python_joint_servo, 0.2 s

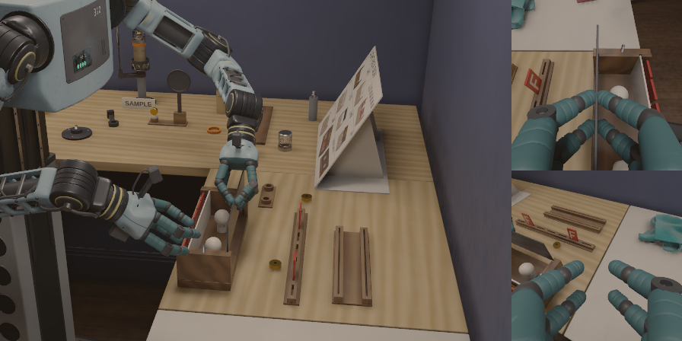R joints -24 34 26 122 74 -62 51, 451 -320 207, 67 47 -57, 57 -82 0, 24, tips 19 -20 131, 19 20 131, -19 20 131, -19 -20 131. L joints 49 32 -73 97 73 -46 63, 460 -49 135, 13 -69 -71, -98 -17 -1, 0, tips 18 6 130, 19 -7 131, -19 -7 131, -19 6 131. Torso joints 789. Base. Camera 880 -1381 895, -24 86 -44, 96 28 1
right.servo_j([-0.414, 0.589, 0.461, 2.135, 1.299, -1.084, 0.885])
right.gripper.move(0.024)
right.move_thumb(0.019, -0.020, 0.131)
right.move_index(0.019, 0.020, 0.131)
right.move_middle(-0.019, 0.020, 0.131)
right.move_ring(-0.019, -0.020, 0.131)
left.servo_j([0.847, 0.555, -1.266, 1.698, 1.275, -0.806, 1.097])
left.gripper.move(0.000)
left.move_thumb(0.018, 0.006, 0.130)
left.move_index(0.019, -0.007, 0.131)
left.move_middle(-0.019, -0.007, 0.131)
left.move_ring(-0.019, 0.006, 0.131)
torso.move(0.789)
base.move(0.000, 0.000, 0.000)

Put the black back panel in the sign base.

right.move_thumb(0.019, -0.021, 0.131)
left.servo_j([0.843, 0.551, -1.272, 1.686, 1.276, -0.797, 1.089])
left.move_thumb(0.018, -0.006, 0.124)
left.move_index(0.019, 0.015, 0.117)
left.move_middle(-0.019, 0.017, 0.117)
left.move_ring(-0.019, -0.018, 0.117)
